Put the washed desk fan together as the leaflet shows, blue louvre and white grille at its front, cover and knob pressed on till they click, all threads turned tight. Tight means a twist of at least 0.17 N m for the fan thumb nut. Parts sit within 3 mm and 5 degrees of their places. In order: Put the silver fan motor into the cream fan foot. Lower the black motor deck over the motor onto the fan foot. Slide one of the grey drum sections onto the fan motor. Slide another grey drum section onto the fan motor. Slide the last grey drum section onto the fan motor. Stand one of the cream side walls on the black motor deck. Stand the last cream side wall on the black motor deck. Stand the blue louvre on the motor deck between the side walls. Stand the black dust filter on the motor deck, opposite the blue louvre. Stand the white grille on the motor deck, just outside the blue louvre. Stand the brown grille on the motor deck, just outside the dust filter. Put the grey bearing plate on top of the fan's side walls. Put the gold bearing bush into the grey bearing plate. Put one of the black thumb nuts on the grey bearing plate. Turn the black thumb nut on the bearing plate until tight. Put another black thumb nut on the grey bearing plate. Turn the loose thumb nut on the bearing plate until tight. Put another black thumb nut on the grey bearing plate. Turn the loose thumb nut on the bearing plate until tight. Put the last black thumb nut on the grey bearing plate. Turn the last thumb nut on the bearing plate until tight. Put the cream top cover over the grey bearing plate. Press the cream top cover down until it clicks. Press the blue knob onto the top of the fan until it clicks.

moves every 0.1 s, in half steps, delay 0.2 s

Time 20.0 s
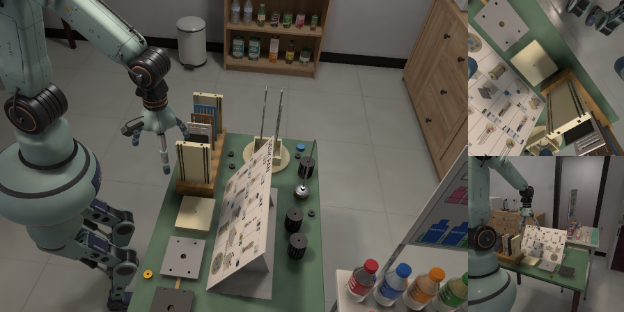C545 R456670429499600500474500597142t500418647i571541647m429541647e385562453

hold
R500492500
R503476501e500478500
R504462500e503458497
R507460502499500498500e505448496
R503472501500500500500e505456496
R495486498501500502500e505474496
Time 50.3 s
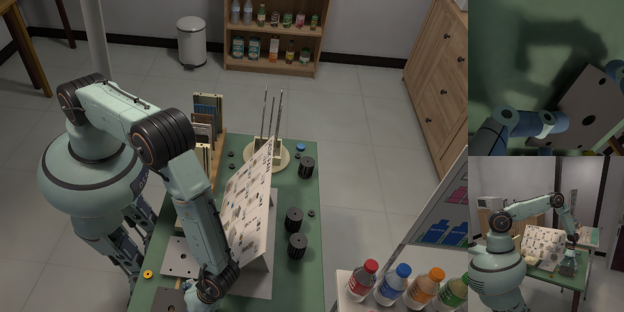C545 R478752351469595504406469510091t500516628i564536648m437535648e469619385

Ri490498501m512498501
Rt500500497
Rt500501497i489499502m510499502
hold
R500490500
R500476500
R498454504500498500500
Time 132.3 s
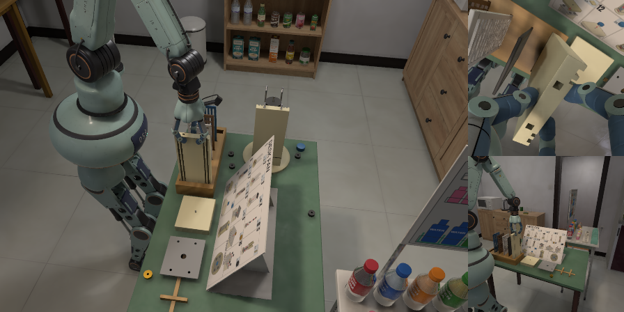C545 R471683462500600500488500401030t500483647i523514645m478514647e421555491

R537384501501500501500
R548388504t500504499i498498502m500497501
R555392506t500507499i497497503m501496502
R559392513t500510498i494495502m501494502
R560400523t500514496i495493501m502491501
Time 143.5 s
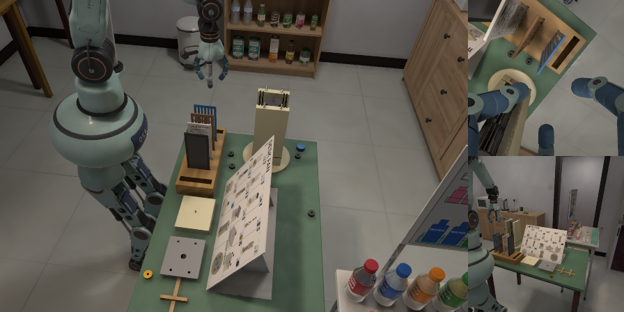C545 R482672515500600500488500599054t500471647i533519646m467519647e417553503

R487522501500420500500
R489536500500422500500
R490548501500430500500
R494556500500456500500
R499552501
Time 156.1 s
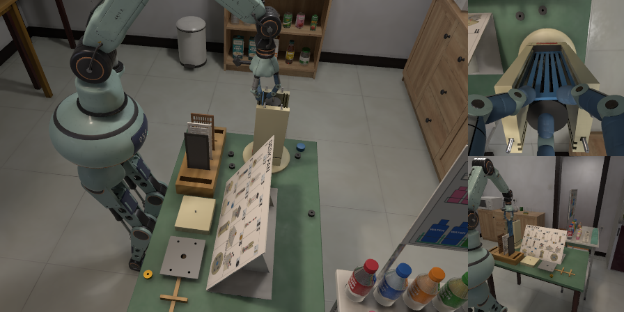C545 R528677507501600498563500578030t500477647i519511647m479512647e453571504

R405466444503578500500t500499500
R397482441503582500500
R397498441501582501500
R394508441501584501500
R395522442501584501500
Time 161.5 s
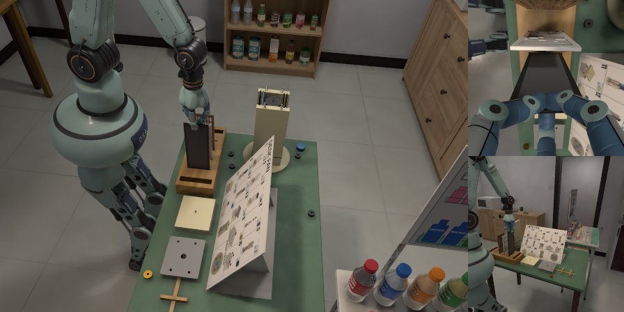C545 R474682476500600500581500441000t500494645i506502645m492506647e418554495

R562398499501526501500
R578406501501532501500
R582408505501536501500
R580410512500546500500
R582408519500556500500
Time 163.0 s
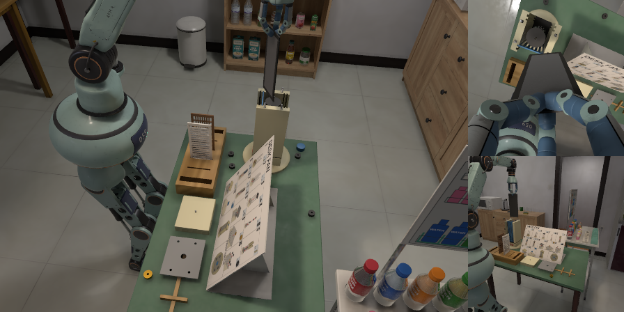C545 R537617500500600500462500407000t500494645i506502645m492506646e452570500

R542544524501532499500
R514536509
R500518500
R499506499
hold
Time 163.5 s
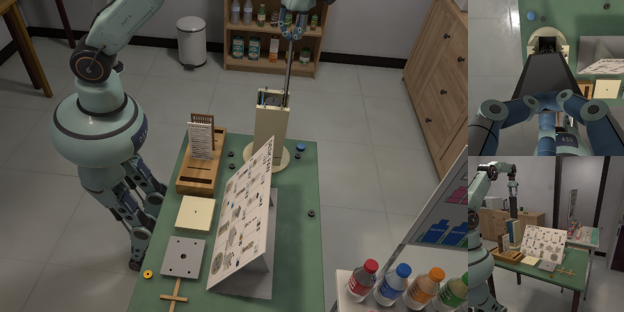C545 R547626506500600501440501420000t500494645i506502645m492506646e461578503

hold
R504500499499504501500
R507498496498510504500
R511500495497512506500
R510500496497512506500
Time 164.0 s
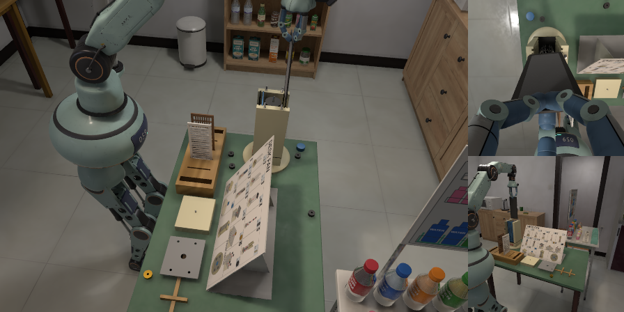C545 R548626505499600500437499422000t500494645i506502645m492506646e463580503

hold
R501500499
hold
R500500500
hold
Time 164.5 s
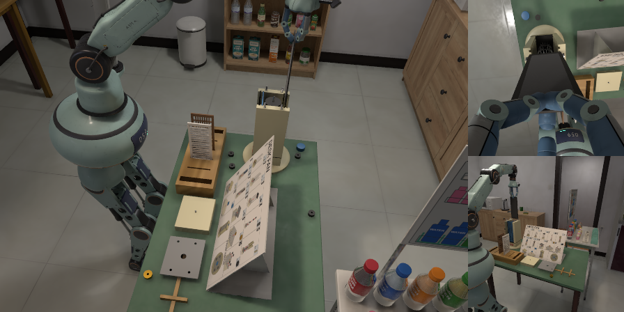C545 R549626505497600499433497426000t500494645i506502645m492506646e467584503

R496502501500502500500
R493506501
R491506503
R491506503
R494508500
R497510500500502500500
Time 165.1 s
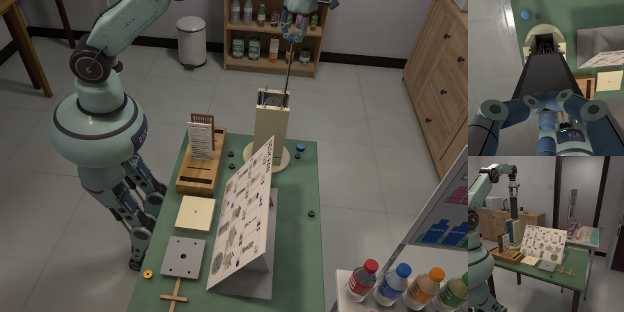C545 R547627505496600499433497426000t500494645i506502645m492506646e464581503

R500512500
R500510500
R500512500
R500500500
hold
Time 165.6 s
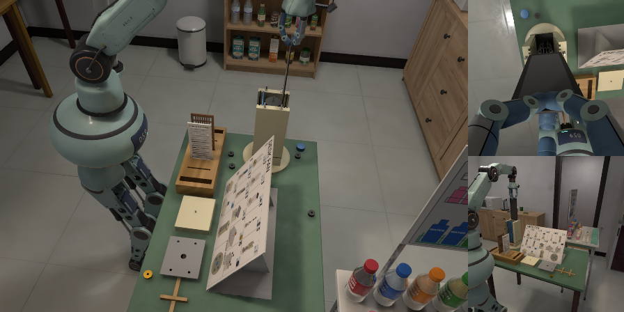C545 R547629505497600499432497427000t500494645i506501645m492506646e463580503

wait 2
R500500500
hold
R500496500
R500488500
R500484500
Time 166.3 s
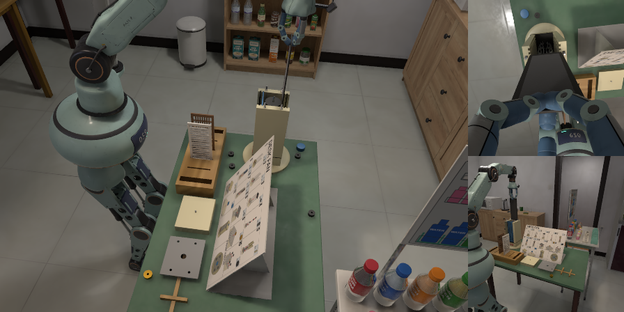C545 R547629505496600499432497427000t500494645i506501645m492506646e463580503

hold
hold
hold
hold
R506502500
R510504502
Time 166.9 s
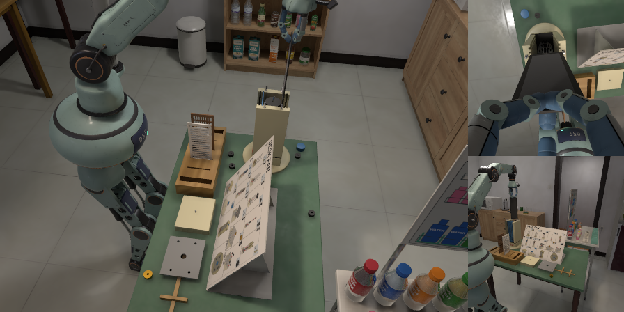C545 R547627505496600499432497427000t500494645i506501645m492506646e464581503

R510506502500498500500
R506508503
R501510501
R500512500
R501510499
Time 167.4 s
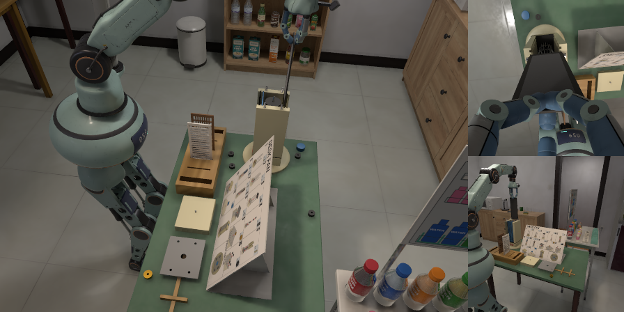C545 R549628505496600499433497426000t500494645i506501645m492506646e466583503

R500510500
R500512500
R500510500
R500510500
R500508500
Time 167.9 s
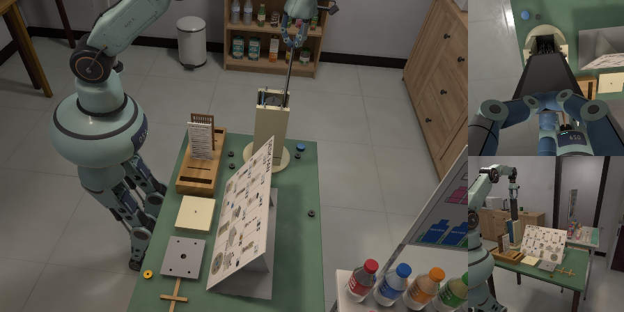C545 R549631506496600499433497426000t500494645i506501645m492506646e465582503

hold
R500502500
hold
hold
R499504499
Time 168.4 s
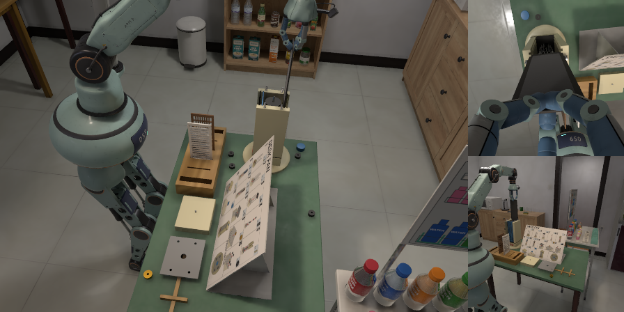C545 R549633505496600499433497426000t500494645i506501645m492506646e465582503

R499512499
R499522496501500499500
R499534496
R497552497501500499500
R500568500
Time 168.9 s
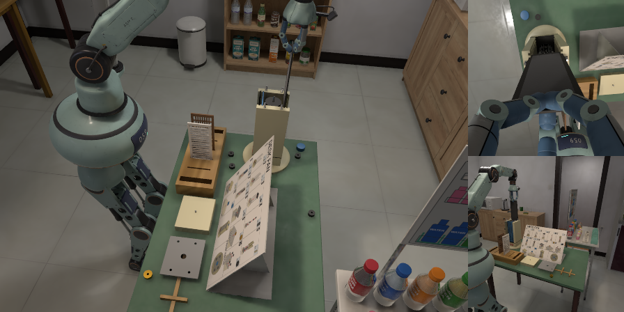C545 R548637505497600499433498426000t500494645i506501645m492506646e463581503

R500582500
R500594500
R500596500
R501594501
R500590500
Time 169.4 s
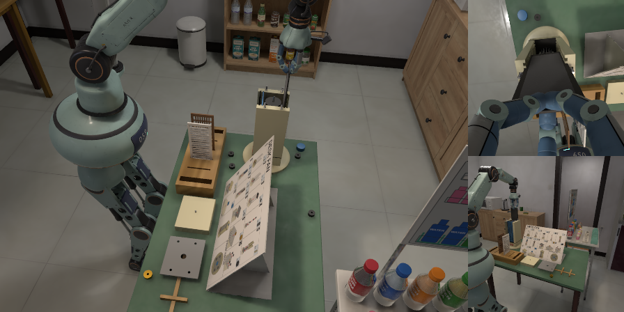C545 R548656505497600500433498426000t500494645i506501645m493506646e464581502

R500580500
R500560500
R500542500
R500528500
R500516500
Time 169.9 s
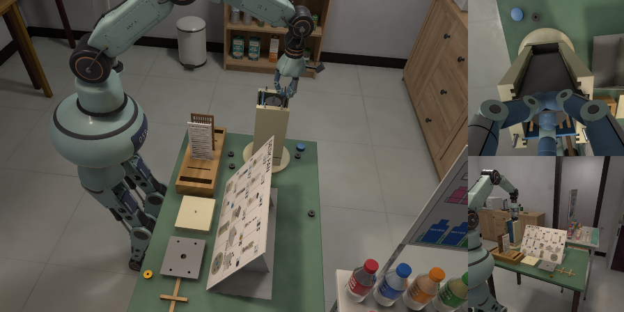C545 R548679505497600500433498426000t500494645i506501645m493506646e468586503

R500506500
hold
hold
Rt500521486i474487478m527482477
Rt500507496i490495494m510493494
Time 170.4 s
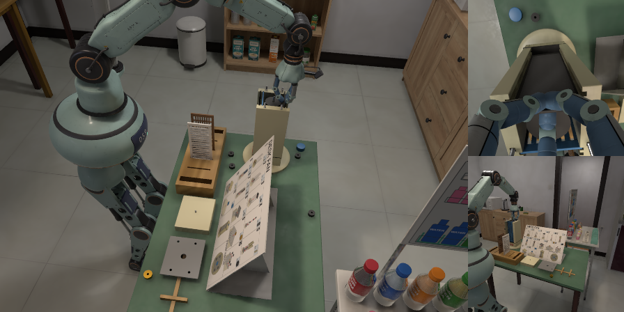C545 R548682505497600500433498426000t500494645i506501645m492506646e469587503

Rt500499500i501500500m499500500
Rt500497500i503501500m498502500
Rt500496500i504503500m496502500
Rt500491500i509506500m491504499
Rt500491500i509507501m491503499
Ri507506501m495502500
Rm497501501
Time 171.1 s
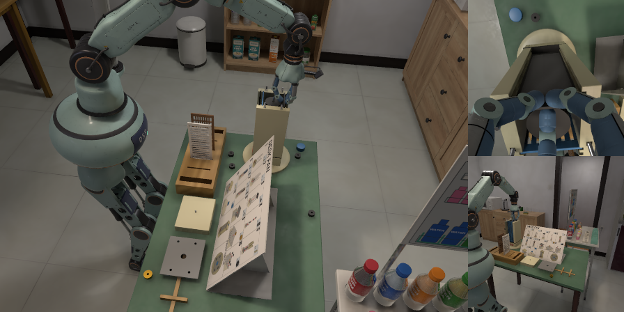C545 R548682505497600500433498426010t500488646i511504645m488509647e469587503

R500502500t500498501
hold
Rm499500500
hold
hold
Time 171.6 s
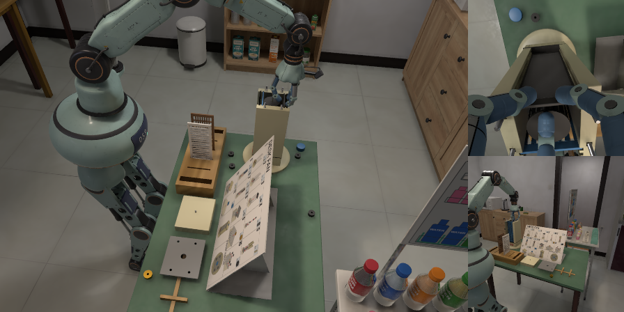C545 R548682505497600500433498426024t500480647i518510646m482510646e469587503

R500472500t500493500i506504500m492504500
R493446498500496500500m491504500
R455442493500474500500m494503500
R415452487500448500500m499501500
R392466482501432499500
R380482479501426501500
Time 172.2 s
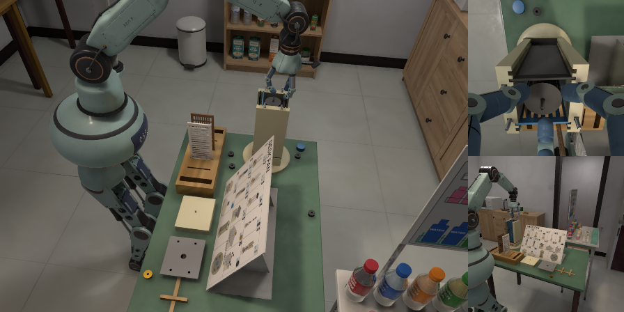C545 R539671503498600500449499414039t500473647i523513646m475514646e459576502

R379494477501424501500
R379502477500422500500
R378508476500422500500
R379512474499422501500
R382516472499422501500
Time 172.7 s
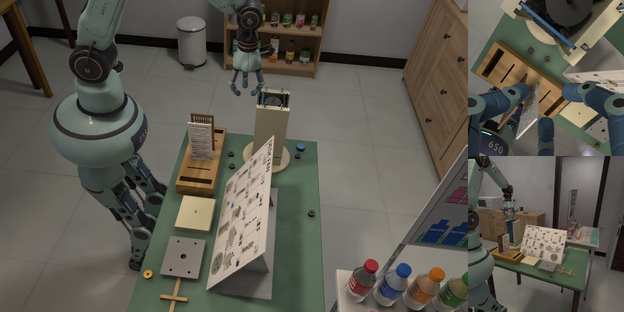C545 R509669498500600500511500401038t500473647i523514646m476514646e438561500

R385526472501422501500
R397548476501428501500
R417566482499440501500
R454568489499464501500
R486560497
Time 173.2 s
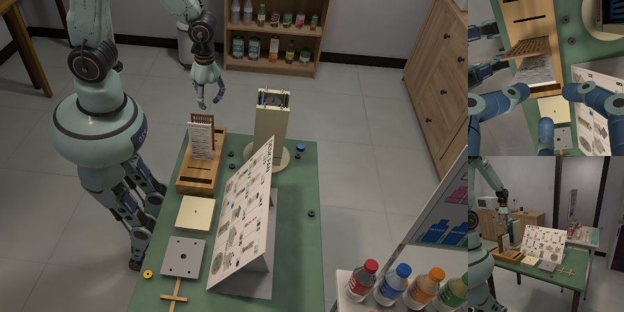C545 R477680491501600500576500435038t500473647i523514646m476514646e418554498

R500538500
R500512500
hold
hold
R496522496500498500500
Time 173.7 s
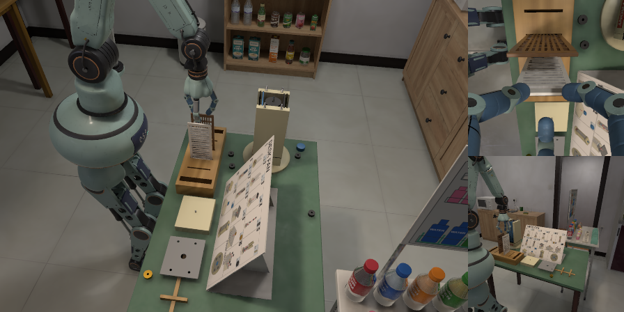C545 R475688490500600500579500439038t500473647i523514646m476514646e424555497

R495544491
R496546493
R499536499
R499520501
hold
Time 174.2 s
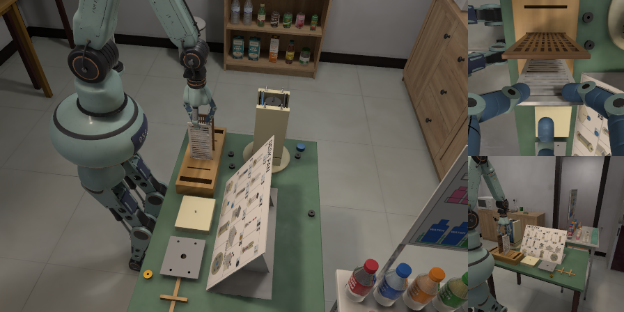C545 R474697489500600500580500440038t500473647i523514646m476514646e432559496

hold
hold
Rt500506500i496498500m504498500
hold
Rt500506500i496498500m504498500
Rt500506500i496497500m504498500
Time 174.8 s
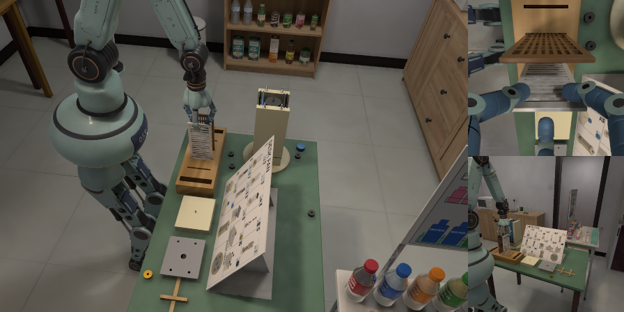C545 R474698489500600500580500440035t500475647i522513646m478513646e432559496

Rt500506500i496497500m504498500
Rt500506500i496498500m504498500
Rt500506500i496498500m504497500
Rt500506500i496498500m504497500
Rt500506500i496497500m504497500
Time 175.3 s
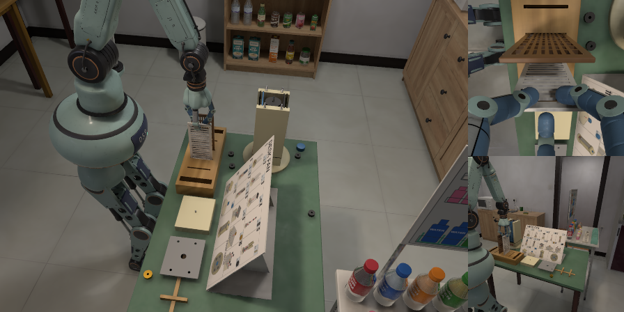C545 R474698489500600500580500440020t500485647i516509647m483510646e432559496

Rt500506500i496497500m504498500
Rt500506499i496497500m504498500
Rt500505499i495498500m501500500
Ri495498500
Ri495498500
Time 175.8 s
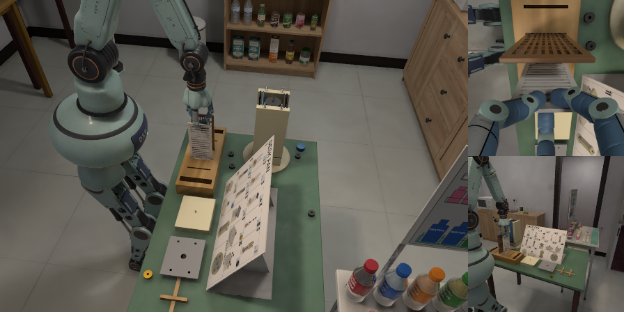C545 R474698489500600500580500440007t500492647i511506647m488508647e432559496

Ri495497499m500499499
Rt500506497i493496496m508494496
Rt500517490i480488485m522486486
Rt500527481i469482471m533480473
Rt500529478i467480467m534479469
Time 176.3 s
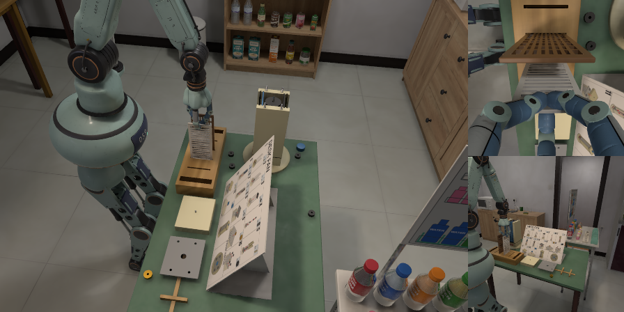C545 R474698489500600500580500440002t500494647i506504647m489507646e432559496

hold
hold
R500486500
R500470500
R499446499
R500424500501498501500
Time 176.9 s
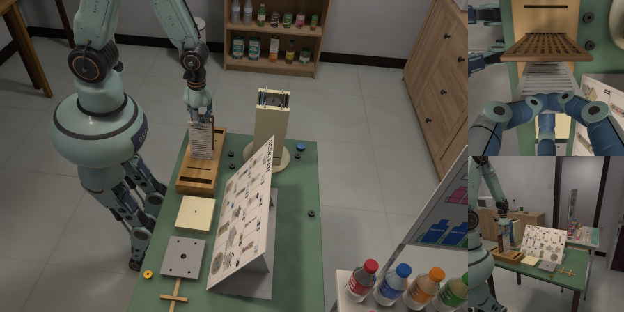C545 R474695489500600500580500440000t500496646i505504646m490507646e429557496

R507402502501494501500
R518390505499486501500
R536388512499470501500
R553394518500452500500
R566400523501438501500
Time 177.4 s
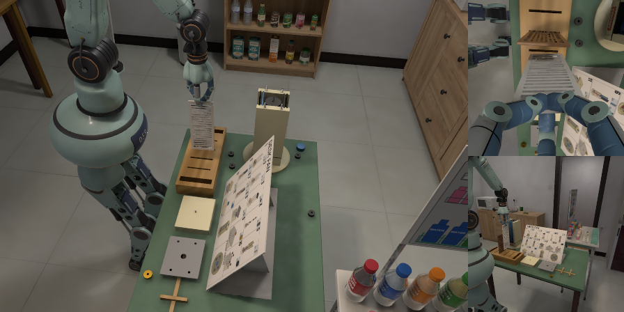C545 R478668491500600500587500450000t500496646i505504646m490507646e410552499

R574404526501428501500
R577408529500422500500
R578412530500422500500
R583410529500424500500
R586414529500428500500
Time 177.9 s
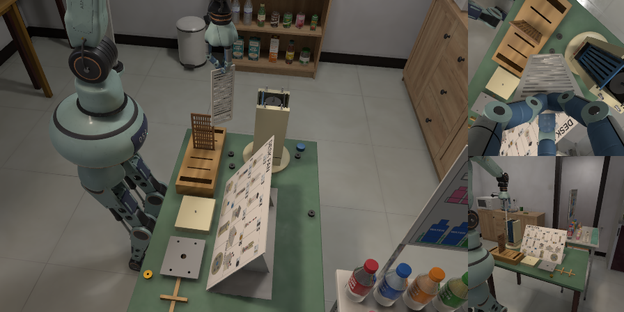C545 R495645497500600500600500507000t500496646i505504646m490507646e412553500

R587418530500432500500i468481468
R587426530500432500500
R583454529501438499500
R572486526501450499500
R544512514500472500500
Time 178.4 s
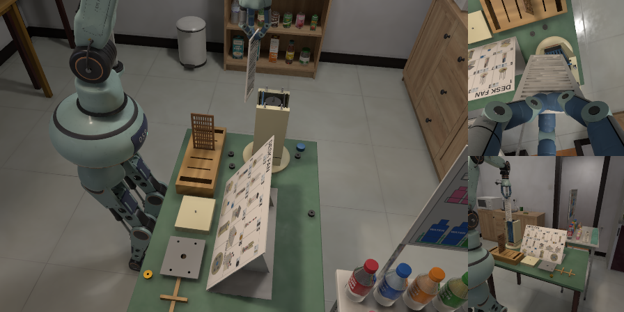C545 R520622505499600500571500570000t500496646i505504646m490507646e434559502

R515526505
R501520501
hold
hold
R500500500
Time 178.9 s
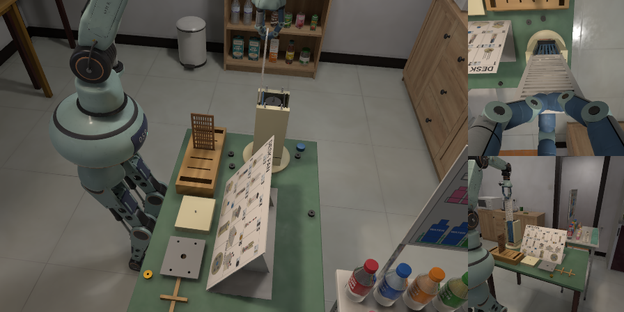C545 R526625507499600500562500579000t500496646i505504646m490507646e439562502

hold
R500504500500498500500
R500510500500496500500
R501512501
R501510501
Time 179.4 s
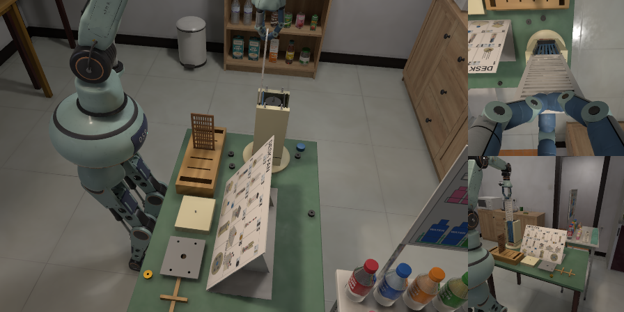C545 R526626507499600500561500579000t500496646i505504646m490507646e439562502

R500510500
R499510499
R500512500
R500512500
R500510500
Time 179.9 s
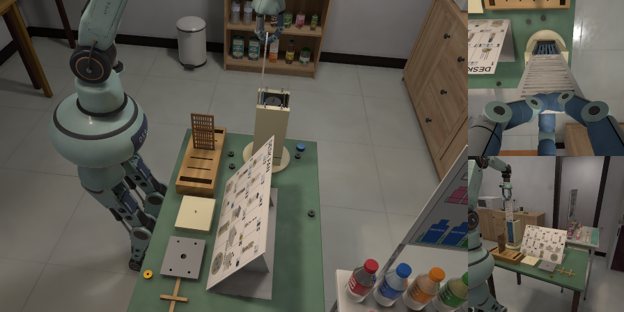C545 R526630507499600500561500580000t500496646i505504646m490507646e439562502

R500510500
R500510500
R500508500
hold
hold
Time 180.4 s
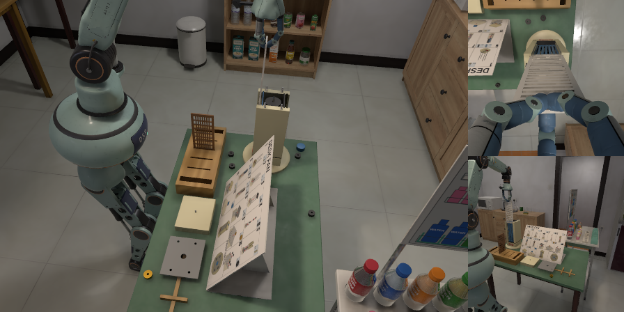C545 R526632507499600500561500580000t500496646i505504646m490507646e440562502

R500506500
R497512500
R497522500500500497500
R497530500
R497548500
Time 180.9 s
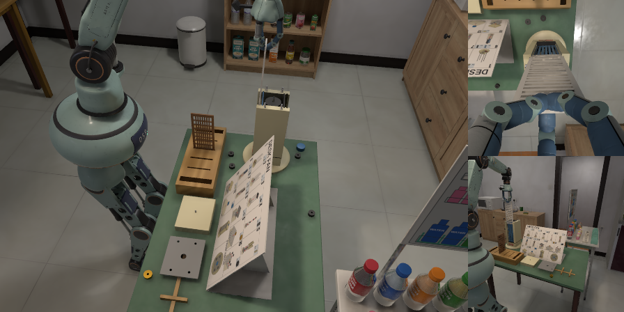C545 R526635507499600500561500580000t500496646i505504646m490507646e440562502

R499564499
R500580500501500499500
R500590500
R500594500
R500590500
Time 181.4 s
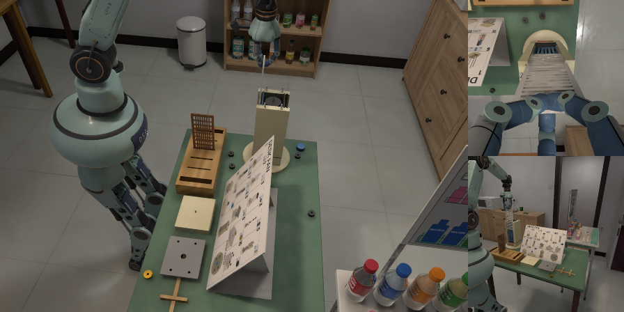C545 R525652507501600501561499580000t500496646i505504646m490507646e441563502

R500584500
R500576500
R500558500
R500540500
R503524500
